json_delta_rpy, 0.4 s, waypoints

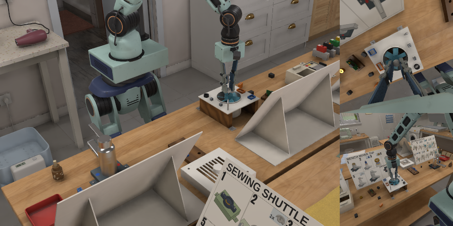R 423 213 119, 0 -1 -100, -18 -98 1, 21. Base. Camera 1465 -778 921, -70 48 -54, 59 81 -5

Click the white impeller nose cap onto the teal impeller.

{"arm": {"position": {"x": 0.7, "y": 2.6, "z": -1.6}, "rotation": {"roll": 0.3, "pitch": -0.2, "yaw": 0.0}, "grip": 0.00}, "base": {"forward": -0.4, "left": 0.0, "turn_left": 0.0}}
